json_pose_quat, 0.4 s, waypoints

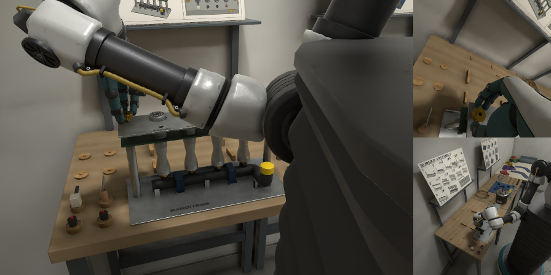R 407 -326 196, 0 0 -100, 2 -100 0, 27, tips 16 26 124, 25 68 125, 7 68 125, -10 41 59, -22 41 54. Base. Camera 188 170 393, 12 -89 -44, -99 -12 -2
{"arm": {"position": [0.407, -0.326, 0.196], "rotation": [0.001, 1.000, 0.009, -0.001], "gripper": 0.027, "thumb": [0.016, 0.026, 0.124], "index": [0.025, 0.068, 0.125], "middle": [0.007, 0.068, 0.125], "ring": [-0.010, 0.041, 0.059], "little": [-0.022, 0.041, 0.054]}, "base": [0.000, 0.000, 0.000]}

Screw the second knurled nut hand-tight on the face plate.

{"arm": {"position": [0.407, -0.326, 0.195], "rotation": [0.001, 0.902, 0.433, -0.002], "ring": [-0.010, 0.041, 0.064], "little": [-0.022, 0.039, 0.059]}}
